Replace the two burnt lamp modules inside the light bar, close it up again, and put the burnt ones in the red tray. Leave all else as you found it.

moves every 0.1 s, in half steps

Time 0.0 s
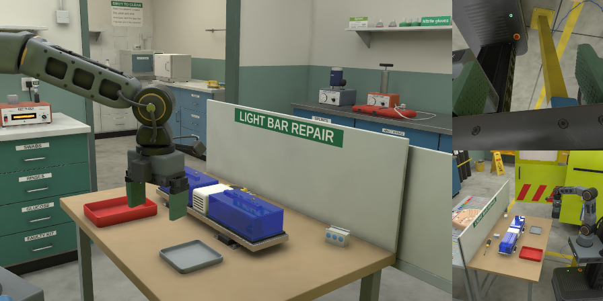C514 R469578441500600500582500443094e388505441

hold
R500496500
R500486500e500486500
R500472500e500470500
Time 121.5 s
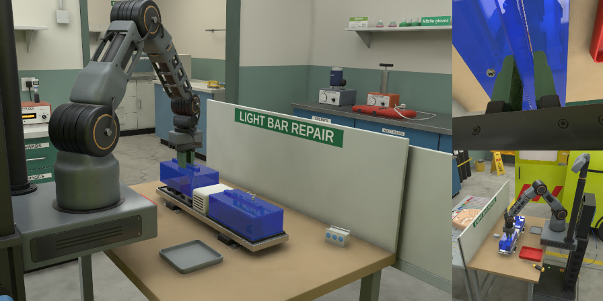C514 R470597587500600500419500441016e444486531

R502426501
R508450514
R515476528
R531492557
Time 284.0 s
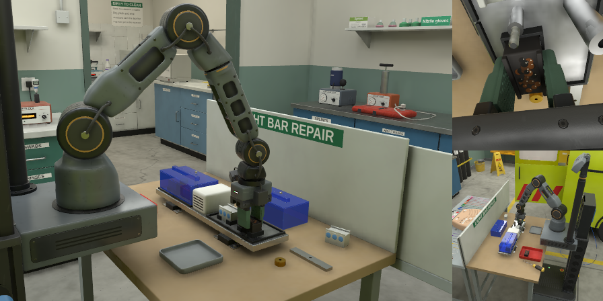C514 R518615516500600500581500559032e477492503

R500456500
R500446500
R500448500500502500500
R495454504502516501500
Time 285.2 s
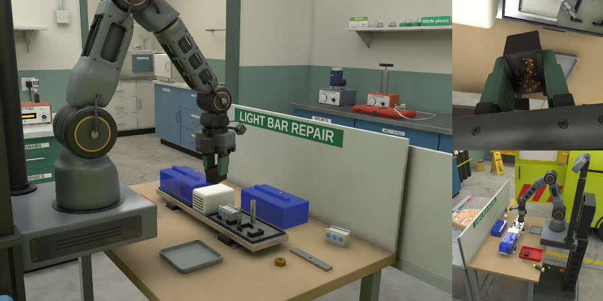C514 R493586535505600500579497438032e446474501

R412488552504600498500
R410494548501598498500
R408498547500598500500
R406502543500600500500
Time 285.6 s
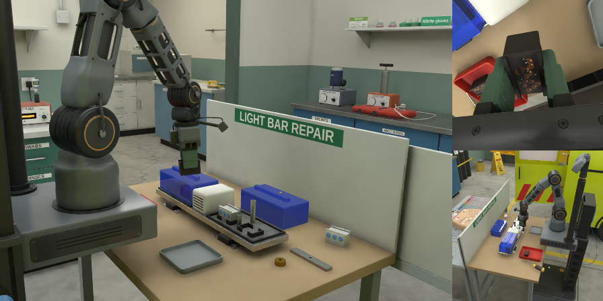C514 R476584544507600497527496404032e436472501

R404506537500600500500
R401510535498600499500
R395514534498602499500
R389520533497598501500
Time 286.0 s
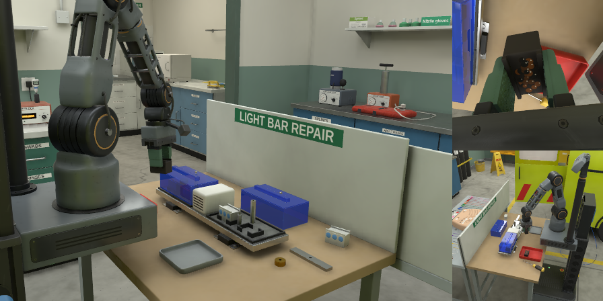C514 R452587553504600492446495416032e431472505

R383528529499582502500
R380536527499560502500
R377550525499534502500
R381564521499514502500
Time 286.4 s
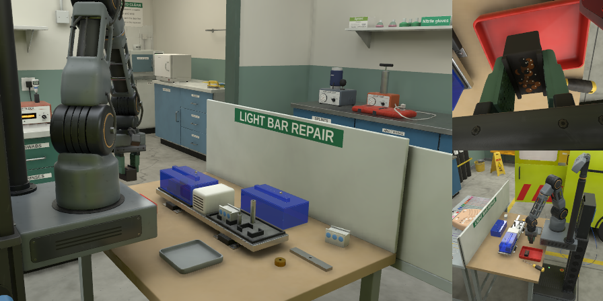C514 R427595558501599490419495441032e426474514

R398578517
R422582513
R453568508
R476546504
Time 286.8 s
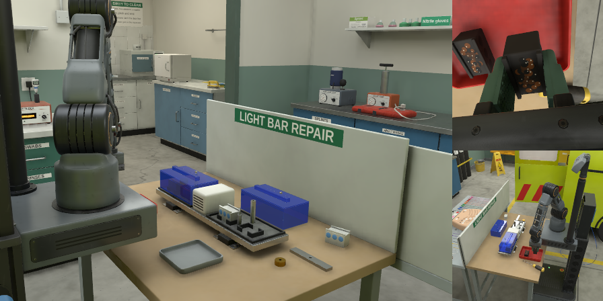C514 R413610561501599489419494442032e418483530

R493524500502500501500
hold
R500500500
hold
hold
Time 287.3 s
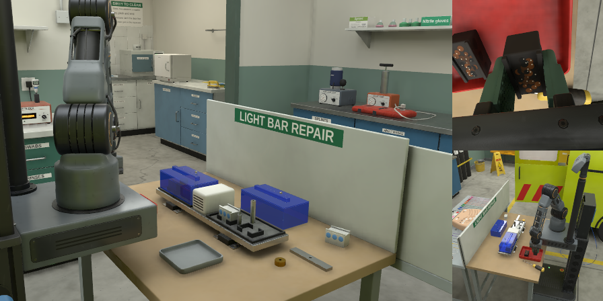C514 R412612561500599490419494442032e417485532

R500512500
R502524501
R501538503
R501546503
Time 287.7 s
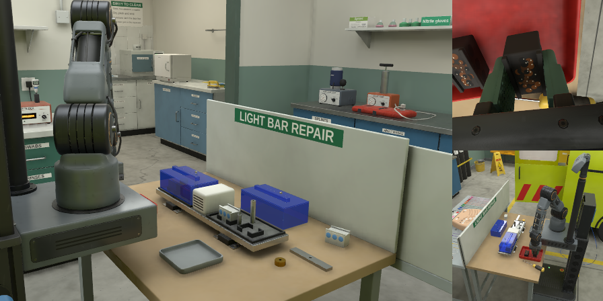C514 R412618561500599490419494442032e416488536

R500540500
R500526500
hold
R500504500
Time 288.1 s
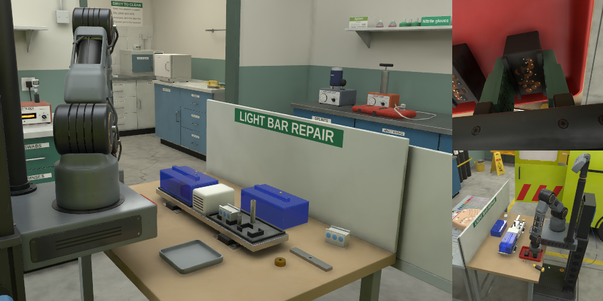C514 R412623561500600491419495442032e415492541

hold
hold
R500500500500500500500
hold
hold
hold
R500500500500500500514
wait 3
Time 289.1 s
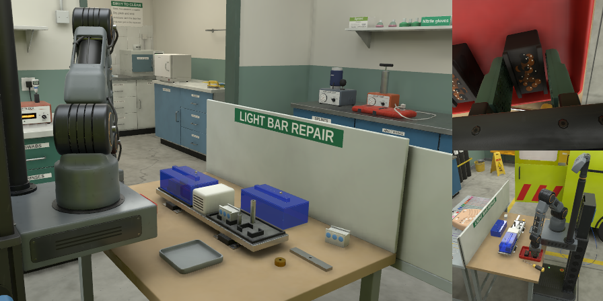C514 R412623561500600491419495442043e415492541

hold
hold
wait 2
R500478500
R500458500
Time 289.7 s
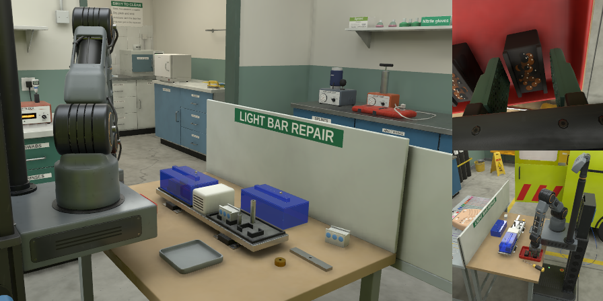C514 R412621561500600491419495442046e416491539

R501446498
R501446498497500501500
R508448498
R518448497500500500504
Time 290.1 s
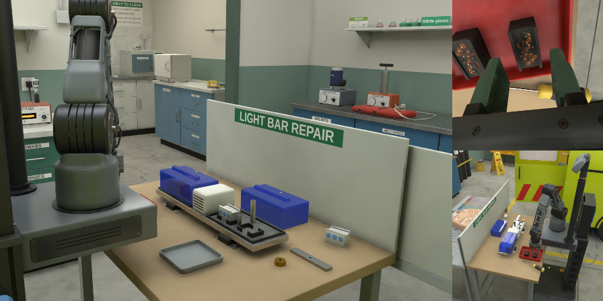C514 R413610561500599490419494442046e418483530

R543434491
R572420483
R599422476
R616434472
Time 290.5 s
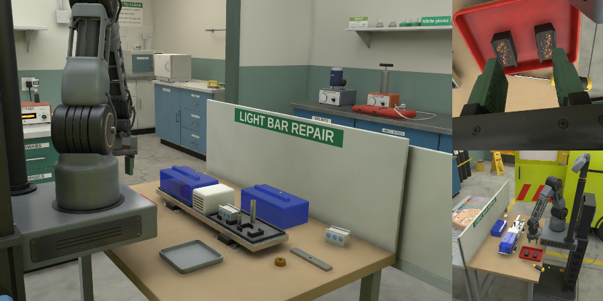C514 R427594558500600491419494442050e425475515

R625450471
R631460470498498499500
R636470469498494496500
R638476470498494496500
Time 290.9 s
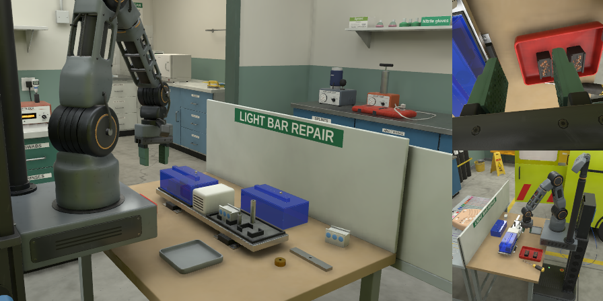C514 R450586552500600490419494441050e432472505

R639484468499494494500
R639488468500492496500
R639492468500492496500
R641498469498492496500
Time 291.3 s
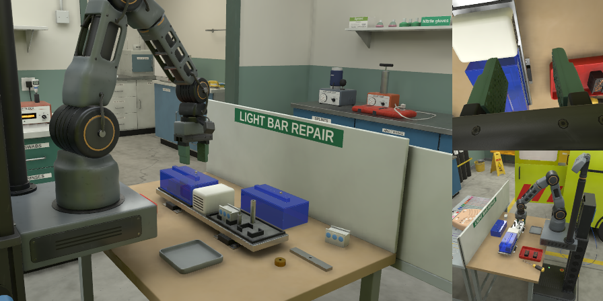C514 R479582545502600491422496437050e440473504

R642504467498492496500
R641506469499492494500
R641510469499492494500
R641516469499490494500
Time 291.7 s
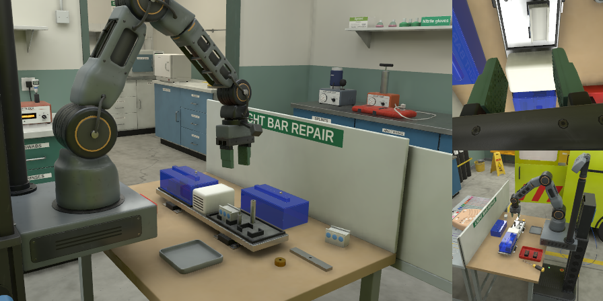C514 R512583538505599490426497432050e455479507

R641522469500492496500
R638528470500492496500
R636536469499492497500
R634542469499492497500
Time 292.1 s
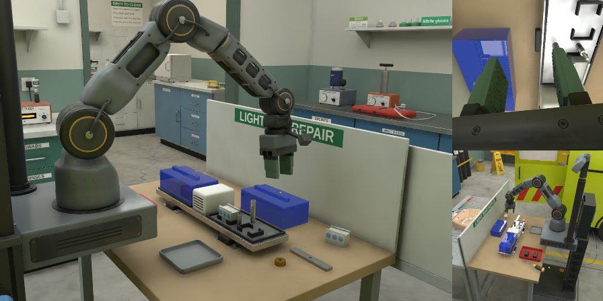C514 R538587532507599490430498429050e473491508

R630554472500492496500
R624566473500492496500
R611584476499492494500
R590596480499492494500
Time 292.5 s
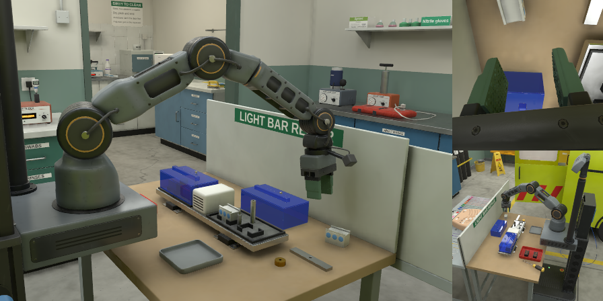C514 R564598525509599490434499425050e490512508

R559590487500494496500
R532570494502496497500
R513540498
R504516500
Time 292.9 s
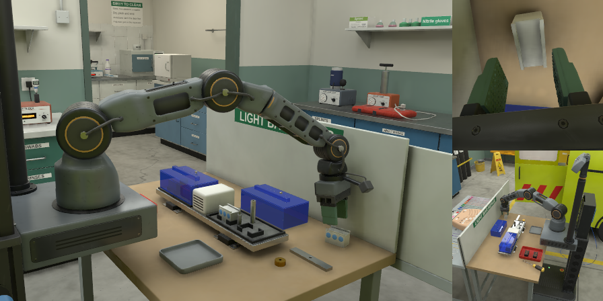C514 R575615523511599491437500423050e497527507

hold
hold
hold
hold
R504508493500502500500
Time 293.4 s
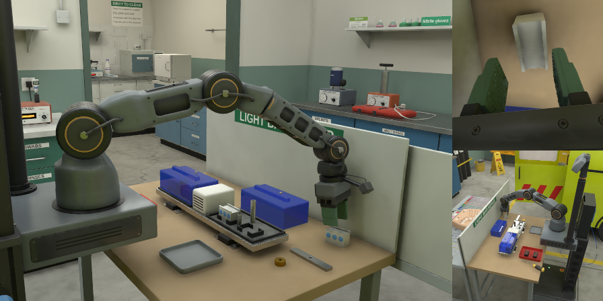C514 R575616523512599491437500422050e497528507

R506516487500504500500
R507528485499504502500
R507536488498504499500
R504532493498504499500
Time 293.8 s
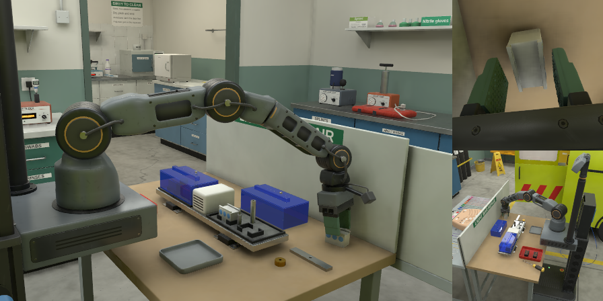C514 R577621520511599490435500424050e498533506

R502522497500502500477
hold
R500504500
hold
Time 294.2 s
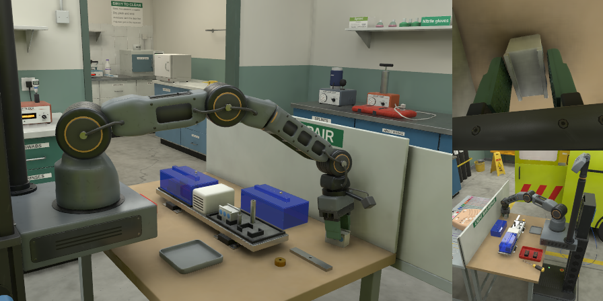C514 R577624520511599490434500425036e499535506

hold
hold
hold
R500500500500500500493
R500500500500500500504
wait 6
R500488500
R498476499
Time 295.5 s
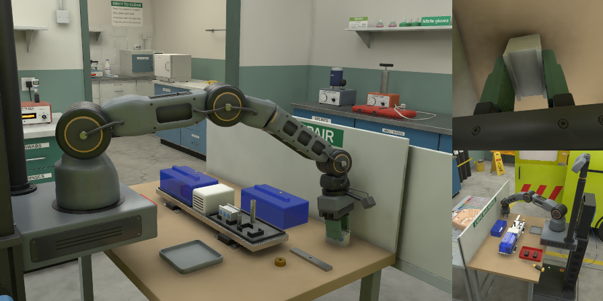C514 R577624520511599490434500425032e499535506

R489468498500502500500
R473466498499504502500
R445456497499506506500
R417446494498510508500
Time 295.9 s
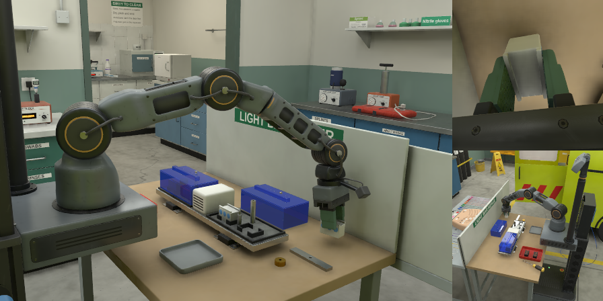C514 R571616519509599489432498427032e496523506

R390446491496512510500
R372454490498514511500
R362466488497514512500
R360474487497514512500
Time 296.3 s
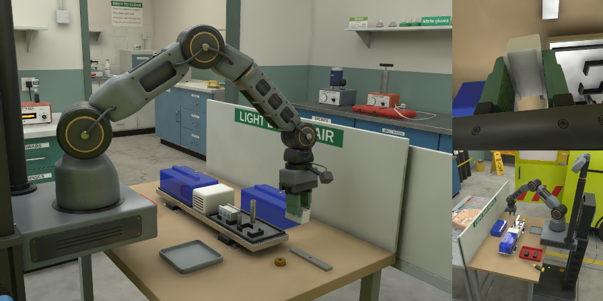C514 R545606517502599487426493433032e484500505

R370488490497512512500
R386500491498512511500
R417508494499510509500
R447512495
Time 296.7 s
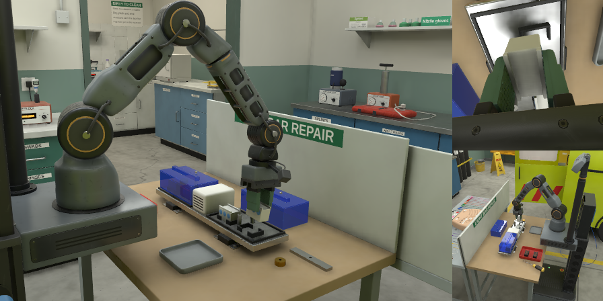C514 R523605516495599486422487439032e474490505

R476520497
R494526499499502502500
R500520500
R500508500500500500500
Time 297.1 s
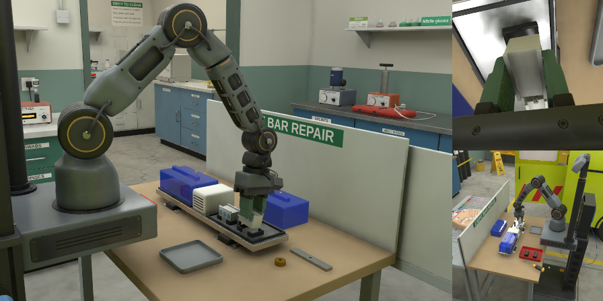C514 R519610515492599486421485441032e475492506

hold
R500498500
R502500501
R502506501
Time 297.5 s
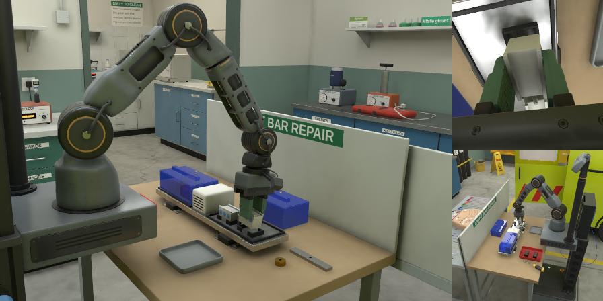C514 R519610515493599486421486441032e475492505

R500512500
R500510500
R501504498
R502500497
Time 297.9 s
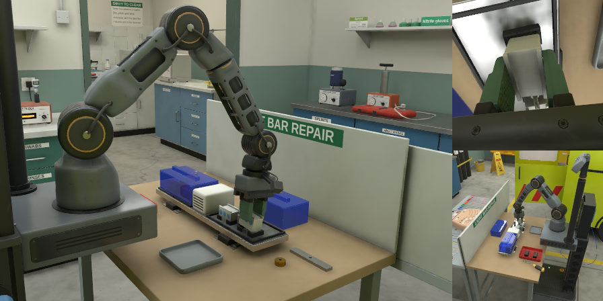C514 R519612515493599486421486441032e476493506

R503500495
R502500497497500498500
R500502500493500493500
R500502500491500492500
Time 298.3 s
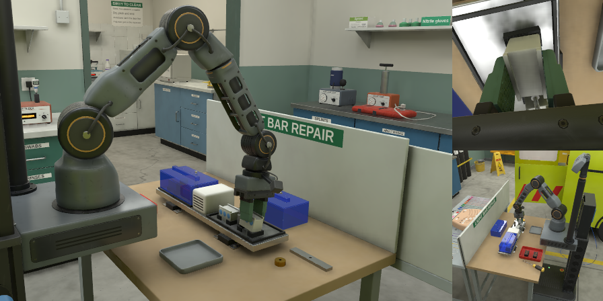C514 R519612515495598484420486441032e476493506

R502502501493500493500
R502500501495500497500
R503500502
R505500503
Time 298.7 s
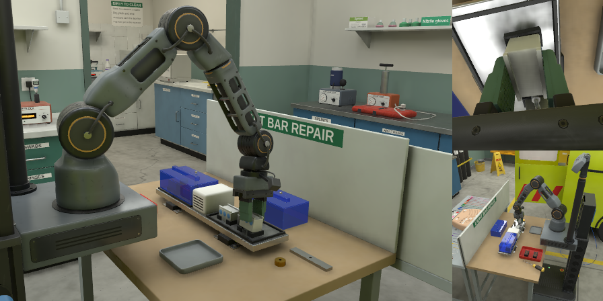C514 R519612516497598480420486442032e476493508

R505500503
R502500501504500493500
R501500498508500486500
R501502498512500484500
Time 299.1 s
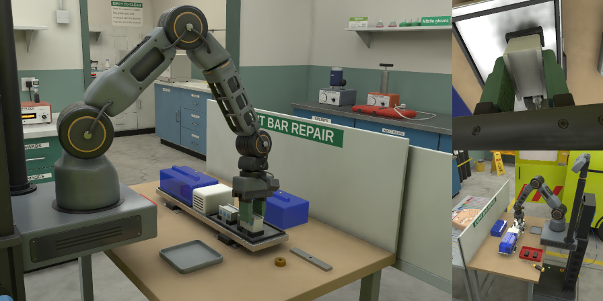C514 R519612516501598482419491442032e475492507

R500502500511500486500
R500504500506500490500
R500506500
R500510500
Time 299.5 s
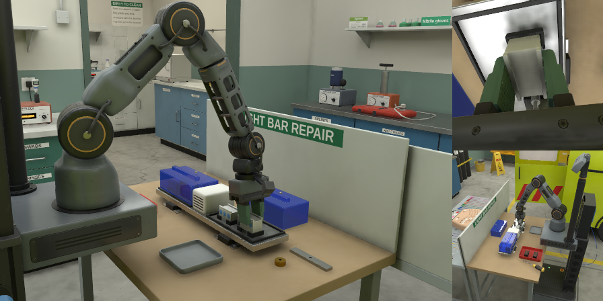C514 R519613515508599487419499442032e474491506

R498514499
R498512499
hold
R500502500
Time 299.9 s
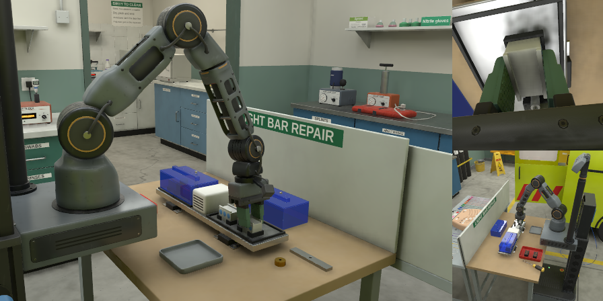C514 R518615515509599488419500441032e475492507

hold
R500500500
hold
hold
hold
R500500500500500500516
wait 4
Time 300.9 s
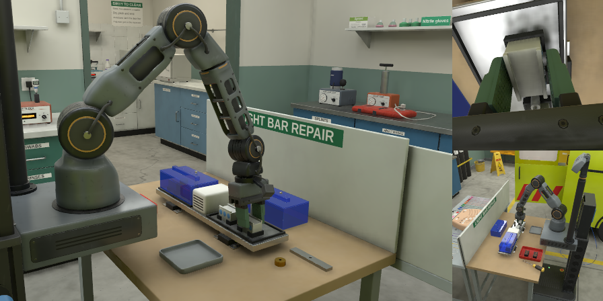C514 R518615515509599487419500441043e475492507

hold
hold
hold
R500480500
R500462500500496500500
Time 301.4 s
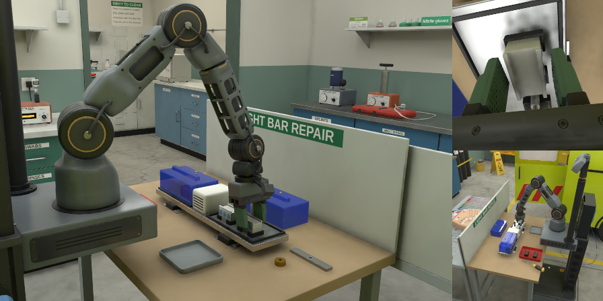C514 R518615515508599487419499441048e474491506

R505464496502480501500
R514476492502460501490
R527484486501434503500
R537486483502414504500
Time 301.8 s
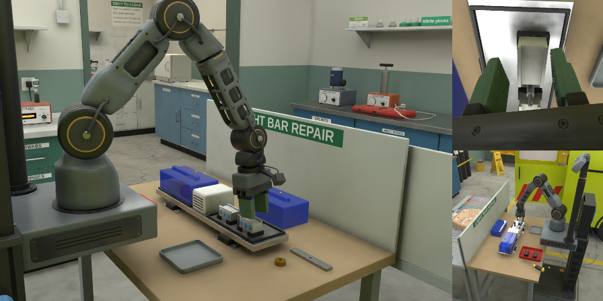C514 R521608514510599490433500426047e471488503

R542492477502404504500
R546498474501402503500
R546504474500400504500
R546508474500396504500
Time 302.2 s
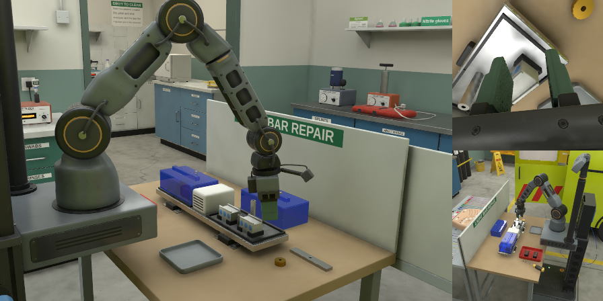C514 R530607509511599499496500400038e475490498

R547512473498394503500
R547514473496392502500
R546518472495392504500
R546522472495392504500
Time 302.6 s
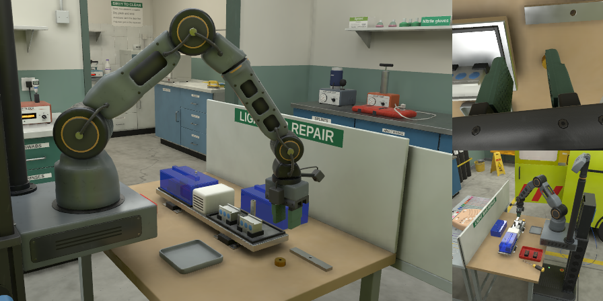C514 R541610503504600505574500433038e483496494

R545526473494390501500
R542530474496390500500
R539534475494392499500
R539536475494394499500
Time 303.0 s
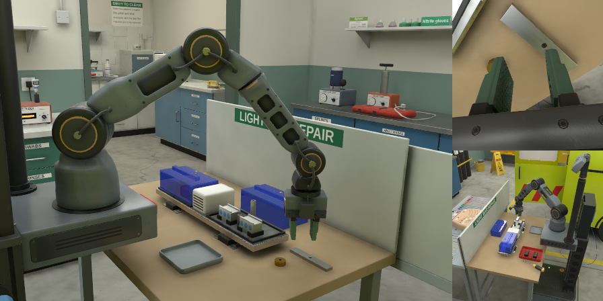C514 R550616497500600503600500507038e490506491

R533534480494406499500
R523526486497430498500
R512516491499458497500
R505506496499482497500
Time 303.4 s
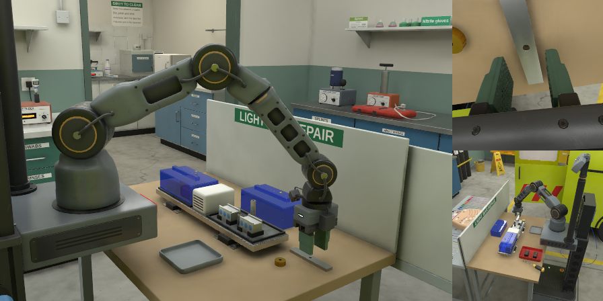C514 R555622494500600500583500556038e494513490

hold
hold
hold
hold
R498506503
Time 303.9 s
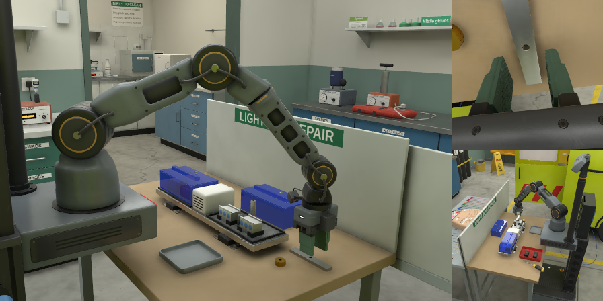C514 R555622493501600500581500558038e494513491

R495514509
R494522510
R494526510
R496522507
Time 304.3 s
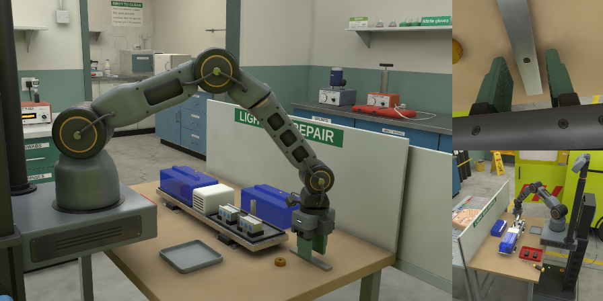C514 R554626495501600500582500558038e495515492

R498516503499500502479
R499508502
hold
hold
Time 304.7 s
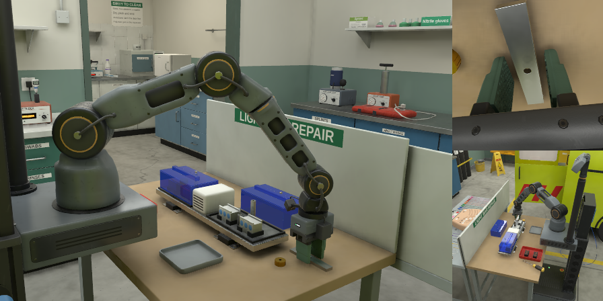C514 R554628496500600499582500558032e496517492

hold
hold
hold
R500500500500500500493
R500500500500500500504
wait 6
R500490500
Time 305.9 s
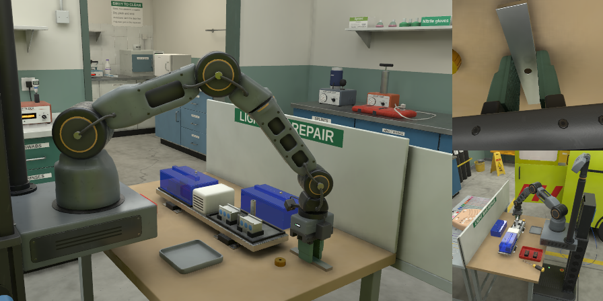C514 R554628496500600499582500558022e496517492

R500478500
R496464502
R491452506
R475428518
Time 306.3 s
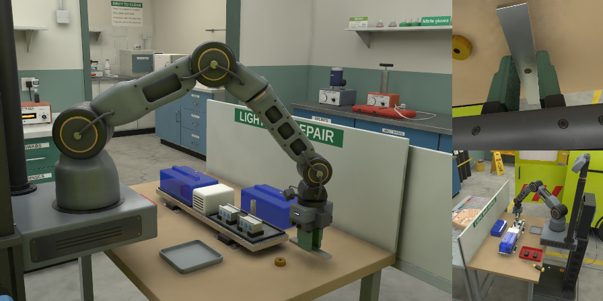C514 R552620497500600499582500558022e493511492

R455408531
R429408548
R410424562
R395448572
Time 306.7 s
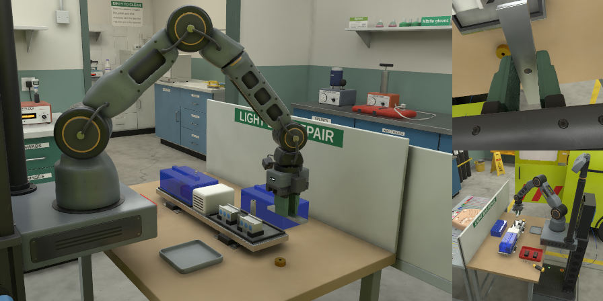C514 R537602508501600499582500558022e480494496

R390470576
R391496574
R400516568
R425526550
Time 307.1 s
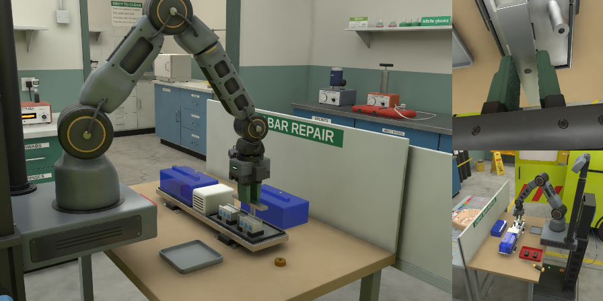C514 R517601521500600499582500558022e468485503

R455528531
R480528514
R495526504
R500516500
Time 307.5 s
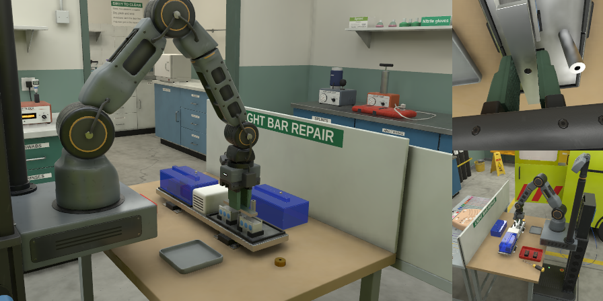C514 R511607526500600499582501558022e468486507

R500506500
hold
hold
R502504501503498495500
R502508501509498489500
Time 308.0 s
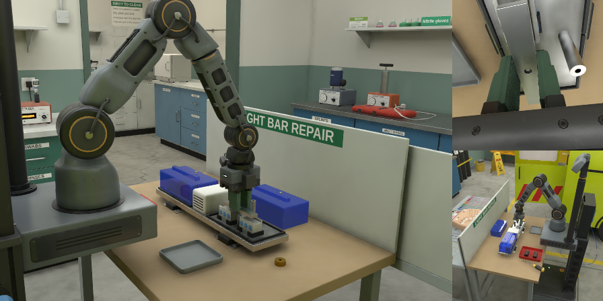C514 R511608526501600500581499558022e469487507

R502508501510500487500
R503506499506500490500
R502504501503500495500
R502502501
